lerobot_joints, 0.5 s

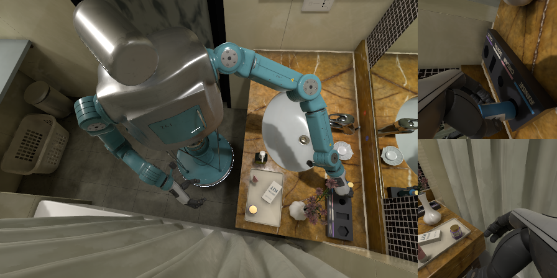R joints -3 16 -26 131 18 -64 57, 361 -33 970, 2 70 -71, 99 -9 -7, 64, tips 15 7 124, 22 86 126, 4 86 125. L joints 53 55 -77 61 17 -28 26, 566 557 873, 16 62 -77, -97 26 1, 22, tips 15 -26 124, 21 -65 126, 4 -61 125. Torso joints 398. Base. Camera 510 83 1880, -36 0 -93, 36 92 -13
{"right_j1.pos": -3.1, "right_j2.pos": 16.4, "right_j3.pos": -26.2, "right_j4.pos": 131.1, "right_j5.pos": 17.5, "right_j6.pos": -64.3, "right_j7.pos": 56.7, "right_grip.pos": 66, "right_thumb_x.pos": 14.7, "right_thumb_y.pos": 7.2, "right_thumb_z.pos": 124.4, "right_index_x.pos": 21.5, "right_index_y.pos": 85.7, "right_index_z.pos": 125.6, "right_middle_x.pos": 3.6, "right_middle_y.pos": 86.1, "right_middle_z.pos": 125.2, "left_j1.pos": 52.9, "left_j2.pos": 54.9, "left_j3.pos": -76.9, "left_j4.pos": 60.9, "left_j5.pos": 16.8, "left_j6.pos": -27.8, "left_j7.pos": 25.9, "left_grip.pos": 23, "left_thumb_x.pos": 14.6, "left_thumb_y.pos": -25.5, "left_thumb_z.pos": 124.3, "left_index_x.pos": 21.3, "left_index_y.pos": -64.6, "left_index_z.pos": 125.6, "left_middle_x.pos": 4.2, "left_middle_y.pos": -61.3, "left_middle_z.pos": 125.4, "t1.pos": 398.1, "forward.pos": 0.0, "left.pos": 0.0, "turn_left.pos": 0.0}

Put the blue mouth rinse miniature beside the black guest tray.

{"right_j1.pos": -3.1, "right_j2.pos": 16.4, "right_j3.pos": -26.2, "right_j4.pos": 131.1, "right_j5.pos": 17.6, "right_j6.pos": -64.4, "right_j7.pos": 56.7, "right_grip.pos": 67, "right_thumb_x.pos": 14.7, "right_thumb_y.pos": 6.4, "right_thumb_z.pos": 124.4, "right_index_x.pos": 21.5, "right_index_y.pos": 85.9, "right_index_z.pos": 125.6, "right_middle_x.pos": 3.7, "right_middle_y.pos": 86.3, "right_middle_z.pos": 125.6, "left_j1.pos": 53.7, "left_j2.pos": 53.0, "left_j3.pos": -78.1, "left_j4.pos": 57.6, "left_j5.pos": 19.6, "left_j6.pos": -26.8, "left_j7.pos": 23.5, "left_grip.pos": 8, "left_thumb_x.pos": 16.7, "left_thumb_y.pos": -52.5, "left_thumb_z.pos": 115.3, "left_index_x.pos": 20.0, "left_index_y.pos": -45.3, "left_index_z.pos": 118.8, "left_middle_x.pos": 4.5, "left_middle_y.pos": -53.0, "left_middle_z.pos": 121.3, "t1.pos": 398.2, "forward.pos": 0.1, "left.pos": 0.0, "turn_left.pos": 0.0}
